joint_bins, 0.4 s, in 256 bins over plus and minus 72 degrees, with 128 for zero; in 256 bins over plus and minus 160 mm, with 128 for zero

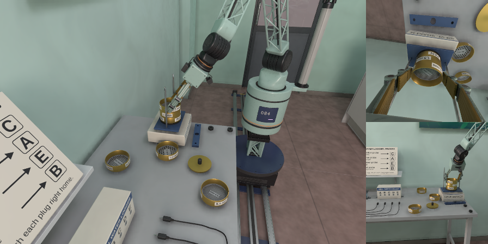R joints 34 28 117 116 -31 -69, 570 -557 189, 0 -56 -83, 100 0 0, 106. Torso joints 35. Base. Camera 1485 -329 701, -82 -16 -55, -19 98 0

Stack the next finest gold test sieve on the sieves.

128 128 128 128 128 128 174 128 128 128 128
